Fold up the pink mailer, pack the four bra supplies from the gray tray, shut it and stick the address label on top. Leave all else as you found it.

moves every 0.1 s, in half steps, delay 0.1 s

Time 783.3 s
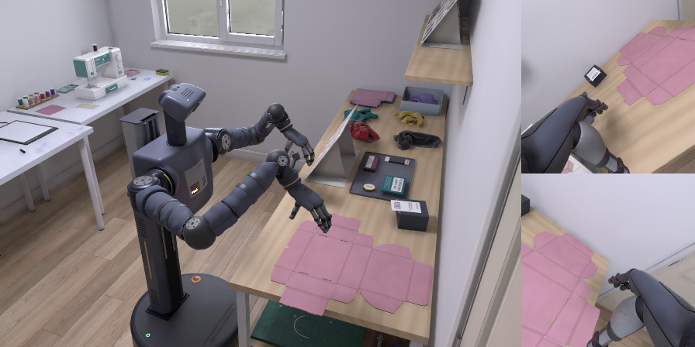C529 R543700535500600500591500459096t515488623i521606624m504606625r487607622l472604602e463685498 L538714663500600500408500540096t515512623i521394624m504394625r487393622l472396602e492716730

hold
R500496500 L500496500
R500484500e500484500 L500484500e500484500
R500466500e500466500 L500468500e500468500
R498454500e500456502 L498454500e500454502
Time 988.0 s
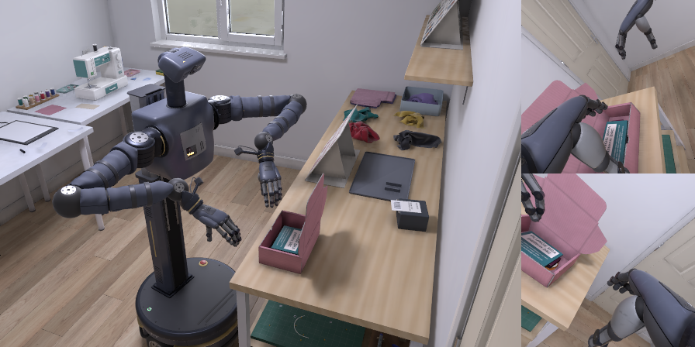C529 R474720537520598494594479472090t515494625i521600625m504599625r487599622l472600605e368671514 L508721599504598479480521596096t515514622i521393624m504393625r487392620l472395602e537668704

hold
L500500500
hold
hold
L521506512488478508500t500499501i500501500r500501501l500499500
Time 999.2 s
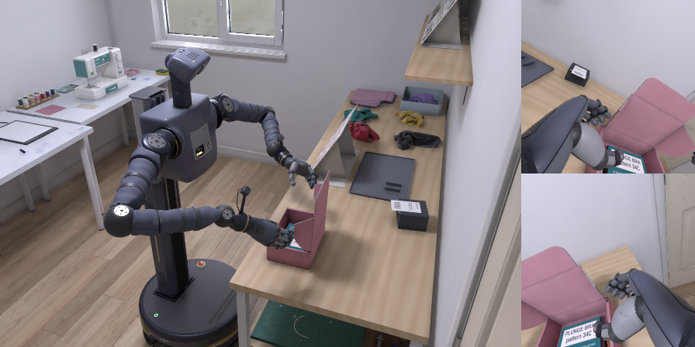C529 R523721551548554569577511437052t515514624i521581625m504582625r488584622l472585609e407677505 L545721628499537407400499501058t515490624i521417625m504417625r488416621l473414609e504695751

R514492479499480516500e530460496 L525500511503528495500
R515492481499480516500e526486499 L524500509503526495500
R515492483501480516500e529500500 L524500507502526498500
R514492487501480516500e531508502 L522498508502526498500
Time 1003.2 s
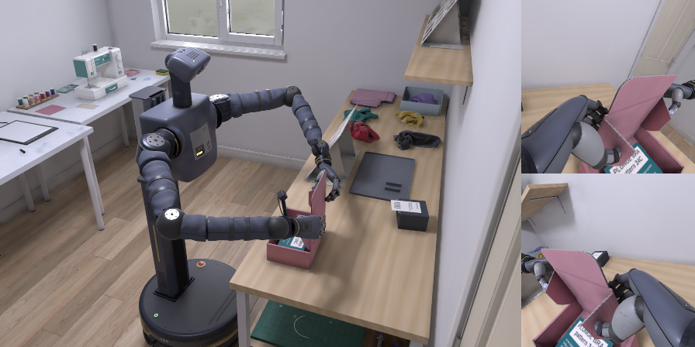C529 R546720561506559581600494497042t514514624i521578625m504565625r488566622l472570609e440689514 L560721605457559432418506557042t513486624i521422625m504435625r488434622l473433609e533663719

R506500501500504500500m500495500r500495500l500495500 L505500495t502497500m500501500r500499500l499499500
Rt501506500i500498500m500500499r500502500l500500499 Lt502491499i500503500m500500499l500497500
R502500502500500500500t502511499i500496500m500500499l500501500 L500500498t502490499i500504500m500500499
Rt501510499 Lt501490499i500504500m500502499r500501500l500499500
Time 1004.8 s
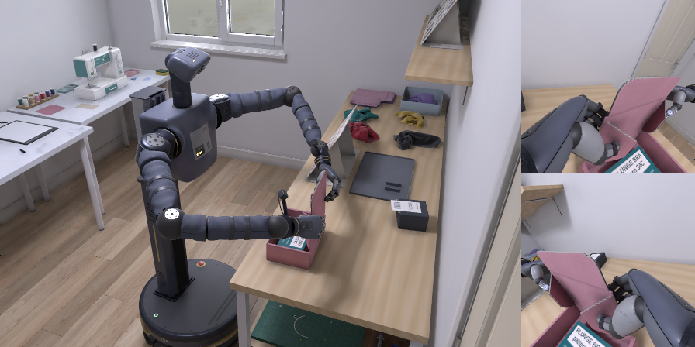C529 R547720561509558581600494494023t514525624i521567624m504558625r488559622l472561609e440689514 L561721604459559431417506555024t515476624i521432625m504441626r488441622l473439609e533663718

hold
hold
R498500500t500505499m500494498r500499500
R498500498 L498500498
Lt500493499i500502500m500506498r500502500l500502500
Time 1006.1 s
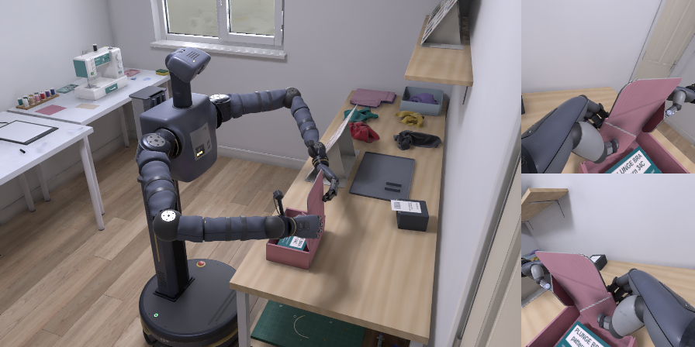C529 R545721562513560579599486494020t514526624i521565625m504556626r488557622l472559609e436690512 L559721604463560429417514555017t515472624i521436624m504443625r488443622l473441609e532667722

R471508508493500473500t499508499i500498500e457530498 L471508510491500473500t500492498
R471512510491500473500t500509498i500498500m500494497e458536502 L473510509491500473500i500503500m501509497r500501500l500502500
R473514509491500473500t499509498i500497500m501492497e460540506 L473512509491500473500
R473514509493500473500i500498499m501492496e461544510 L473514509491500473500t500494499m500509497
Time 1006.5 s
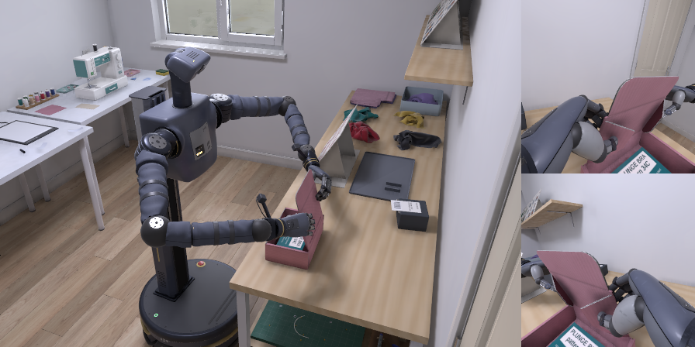C529 R538722564527561574593463496015t515530624i521564624m504556626r488557622l472559609e425698512 L552722606477561424423537553011t515468623i521439624m505444625r488444622l473442609e525685731

R475516509493500473500t499509498i500496499m501490496r500499500l500499500e460550516 L473516507491500473500t500493499i500502500m500509497r500502500l500501500
R475518509491498473500m500490496r500497500l500497500e462554522 L475516507491500473500t500492499m500509497l500501500
R477518507490500471500e462556526 L477518509491500473500t500492498i500502500m500509497r500502500l500502500
R477520507492500471500t499507498i500499500m500491497l500497500 L477520507490500471500t500491498i500502500m500510497r500502500l500503500
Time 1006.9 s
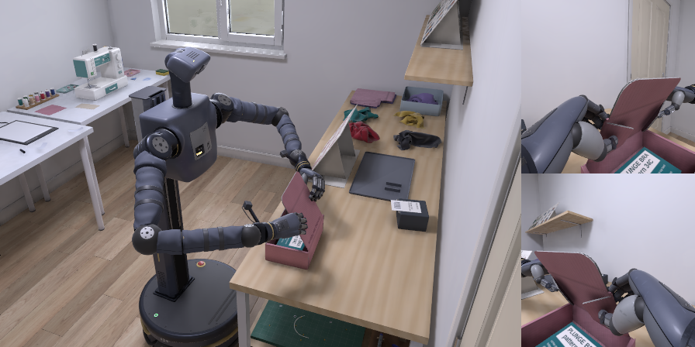C529 R533725566540559570583445500009t515533623i521560623m505554625r488555622l472557609e416709516 L547725608489559420433555550007t515466624i521441624m504447625r488446622l473443609e516701735

R477522507493500473500t499507498i500499500m500491497r500498500 L477522507491500473500i500502500m500510496r500503500
R479524506491500473500t499508498 L479524506491500473500i500502500l500502500
R482526504491500473500i500498500m500492497l500499500 L481524506491500473500t500491498i500502500m501509496r500503500l500502500
R482526504493500475500t500508498m501491496r500499500l500498500 L485526507491498473500t500490497i500502499
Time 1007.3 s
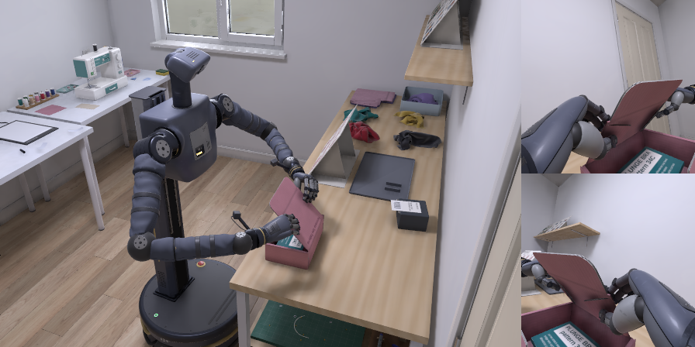C529 R529728567550555567572430504006t514534623i521559623m504552625r488553622l472555609e411718523 L543728609500555416445570546004t515465624i521443624m503449625r488448622l473446609e504717735

R488520500495500483500i500498500m501491496r500498500 L493522505495498483500i500502499m502510496l500502500
Rt499507498m501490496l500498500 Lr500501500
Ri500498500 L504506501
Rt499508498r500499500l500499500
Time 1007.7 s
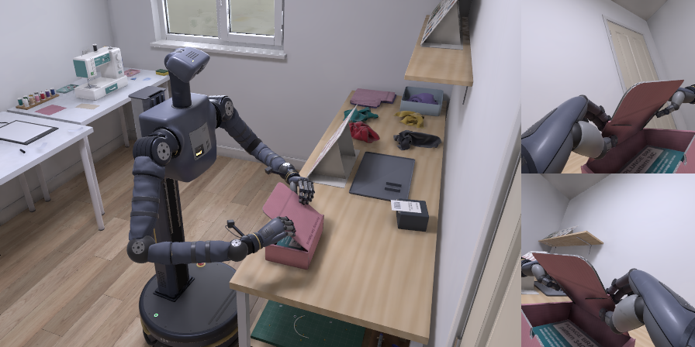C529 R527732568557551564562422507004t514535623i521556623m504551626r488551622l472553609e407727530 L541732610507551414455578543003t516465624i521445623m506449626r488450622l473448609e489731731

L502500500500500500500
hold
Rm501490495
L502502500
hold
R504504499t499504499m500495498 Lt499495499m499505498
R506502499t499500500m499500500 Lt500501500m500499500
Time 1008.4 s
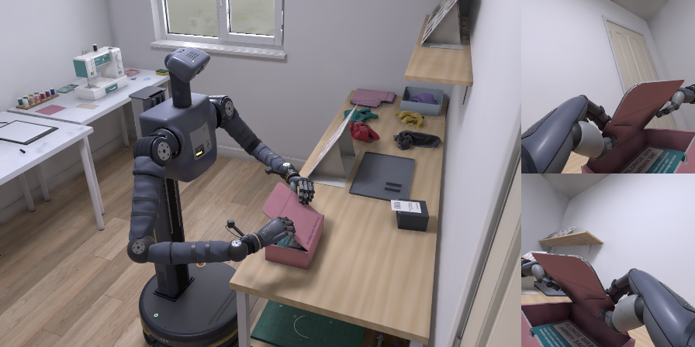C529 R527732568557551564562422507003t515535624i521555623m505551626r488550622l472552609e407726530 L541731610507551414455578542003t516466624i521446623m506450626r488451622l473449609e489731731

R504502497t500498500i500502500m499502500r500502500l500502500 Lt500502500i500498500m500498500r500498500l500498500
R501504496t500497500i500504500m500503500r500504500l500504500 L502504500t500503500i500496500m501497500r500496500l500496500
R496506491t500497499i500505500m500503499r500505500l500505500 L502504500t500502499i500496500m501497499r500495500l500495500
R493506485t500493500i500511501m500508498r500511500l500512500 Lt500502499i500497500m501498499r500496500l500496500
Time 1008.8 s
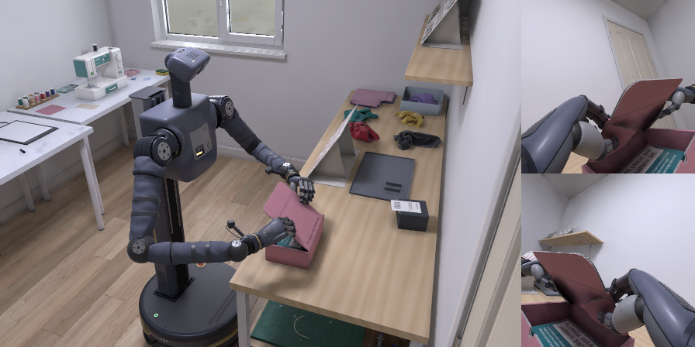C529 R526732567557551564562422507014t515529624i521560624m504557627r488554622l472556609e407726530 L541732610507551414455578543013t516471624i521442623m506444627r488447622l473445609e489731731

R491506475t500485500i500520501m500520498r500521500l499516501 L502502498499498506500i500498500
R487504466t500485500i500519501m500520498r500517500l499517500 L502502498497496515500
R483502456t500491500i500508501m500514499r500512500l500512500e487504505 L500502500496494519500i500499500
R482502449t500501500i500498500m500503500l501506499 L500502500494494520500t500498500
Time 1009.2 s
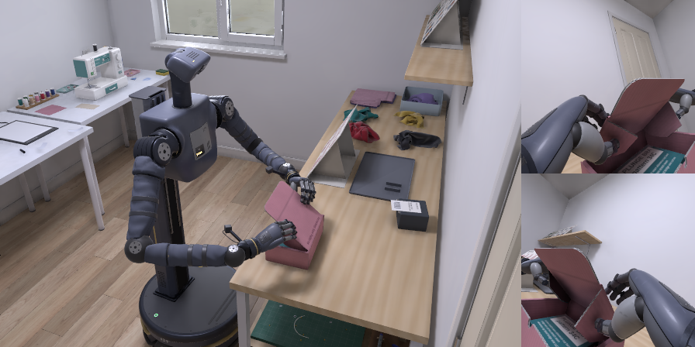C529 R524733561557551564562422507046t515516624i521579625m504576625r488572622l472573610e405726530 L541732610505550413448575540017t516473624i521440623m507442626r488445622l473443609e490730731

R484494452501496516500i500495500m500498501 L500502500494496520500i500501500m500503499
R490482461502488540500t500504500m500497501 L500502500494494522500i500504500
R496476468503484555500 L500504498494494522500t501497500i500505500m499504499
R496474468502484559500 L498504498494496522500t502496500m499504499r500503499
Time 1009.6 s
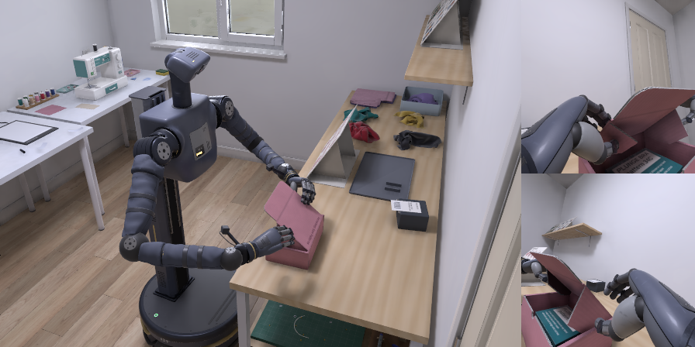C529 R520730551538562569579440511041t515519624i521574625m504575625r488575622l473576609e406713519 L541732610501546411434567534016t514473624i521442623m507443626r487443622l473443609e491729733

R495470476498490560500 L498502500494496520500m499504499
R495464487494496560500 L500502500494494520500t503495499r501504499
R496460511485510546500 L498504500494494522500r501505499
R497458537472526524500 L498504500496496519500
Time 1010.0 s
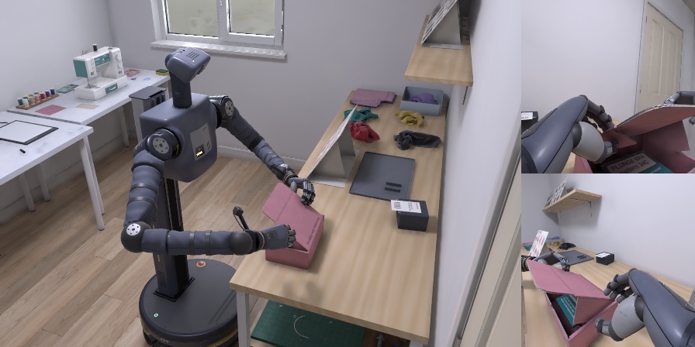C529 R518724549508575565596478515040t515519624i521574625m504574625r488575622l473577609e413696510 L541732610499542409424558528013t515473624i521444623m506445626r488442623l473443609e492728734

R497456556467532511500 L498502500495496517500t503495499r500506498
R498458560468532504500 L498502498495496517500t503495499r500507498
R501462557469532500500 L498504498495496517500m501500500
R506466562468532502500 L500504500497498515500t503494499m501498501r501508497
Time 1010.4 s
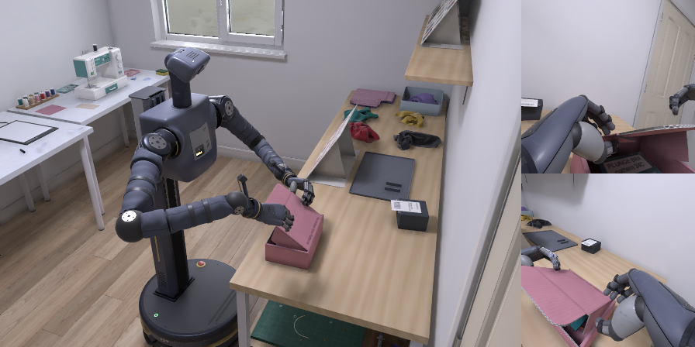C529 R518716559515588545599484498040t515519624i521574625m504575625r488575622l473577609e412687507 L541732610497539408417551524012t515473624i521444623m506446625r487442623l473443609e493727734

R516466580465532507500
R527468593464532513500 L498504498499500504500t504493498r501509497
R538478598469526518500e682488562 Lt504492498
R543488604474520524500e680468582 Lt505492498r500509496
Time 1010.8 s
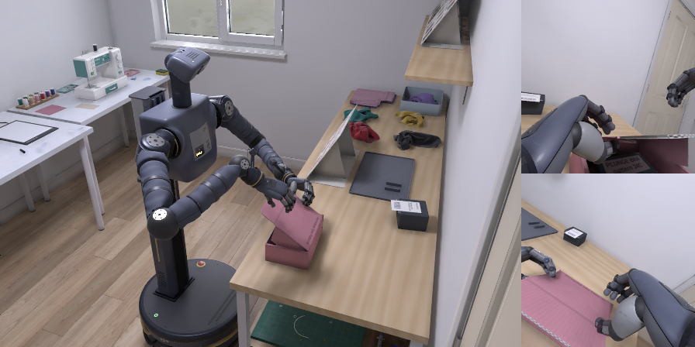C529 R522710576516597517597488479040t515519624i521574625m504574625r488575622l473577609e434687511 L541732610497537407415548522014t515474624i521444623m507444626r488442623l473443609e493726734

R541492604476518525500e665456602 Lt505491498r500510496
R533494585480514522500e625460597
R517496546488508513500 Lt505490498r501511496
hold
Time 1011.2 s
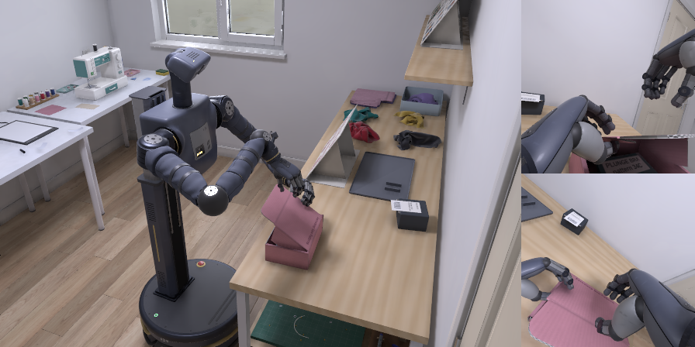C529 R530708596500600500595500468040t515519624i521574625m504574625r488575622l473577609e470678532 L541731611496537407415548522014t515474624i521444623m507444626r487442622l473443609e493727734

Lt506489498r501512495
Lt506489497
L498506500r501513495
Lt506488497
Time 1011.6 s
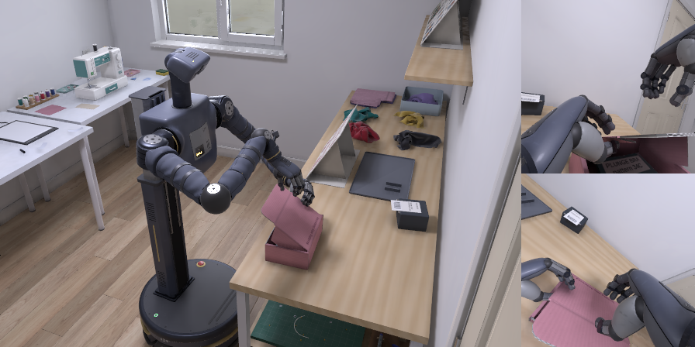C529 R529708595500600500595500468040t515519624i521574625m504575625r488575622l473577609e470678532 L541731610496537407415548523014t515473624i521444623m507444626r487442622l473443609e493727734

R502500502
Lt507487497r502514494
hold
Lr502515494
Lt507487496
Lt504490498i500496502m498501499r501511495l499502500
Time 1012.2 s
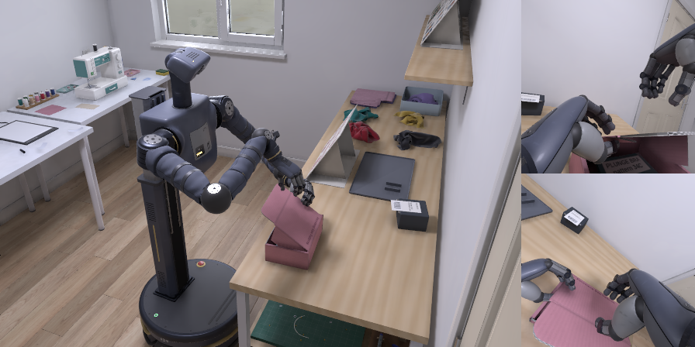C529 R530708595500600500595500468040t515519624i521574625m504574625r488575622l473577609e471678533 L541731610497537407415548522014t515473624i521444623m507444626r488443623l473443609e492727734

R496504501 Lt501495500i500498502m497505499r500504498l499504500
R490510502500498500500 Lt500497500i500499502r500503499
R488512500 Lt500497500i500503501r500502499
R488512500 Li500505500m500500499
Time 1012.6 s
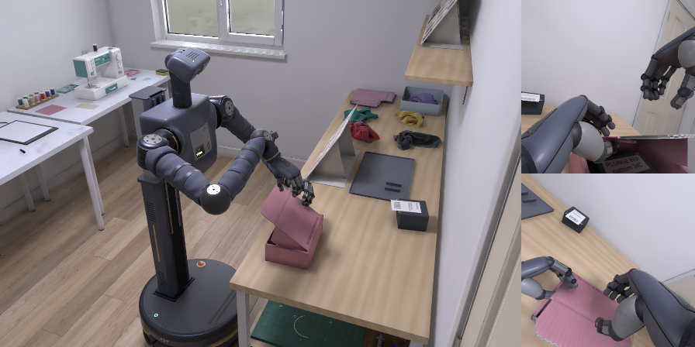C529 R528710596500600500595500469040t515519624i521574625m504574625r488575622l473577609e470680532 L541732611496537407415548523014t514474625i521442626m504448626r488442622l472447609e493727734

R488512502 Li500506499r500502499
R488512502500498500500 Lt501491499i500503499m500502499l500503500
R488512502 Lt503477494i499508497m500507498r500503499l500504500
R488512502 Lt505465486i499513493m500510495r500505498
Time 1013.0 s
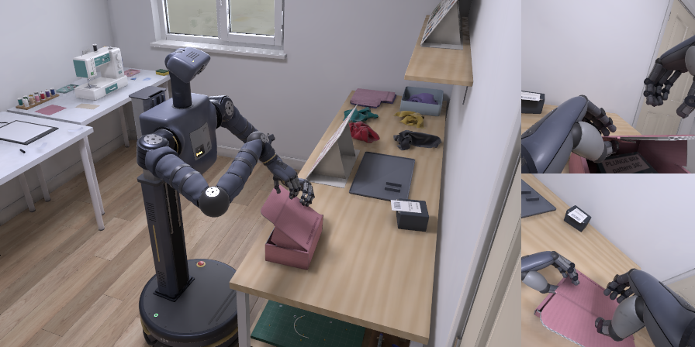C529 R525712596500600500595500470040t515519624i521574625m504574625r488575622l473577609e469681531 L541732611496537407415547523010t514473625i521448625m504447626r488441622l472448609e493727734

R488512502 Lt506461482i499516492m501513493r501508497
R488512500 Li499510495m502516492
R484518503499498494500 Li499510495m502518491r501509496
R479522506495498487500
